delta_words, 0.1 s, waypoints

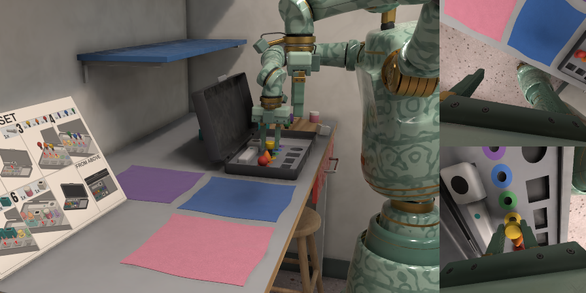R 154 401 1434, 0 100 0, 95 0 -31, 31. L 169 203 1044, 0 100 0, 11 0 99, 110. Base. Camera 469, 0 27 96, 100 1 0

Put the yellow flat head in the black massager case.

R right 1 down 10 tipaway 0 close 2 L right 0 B500500500
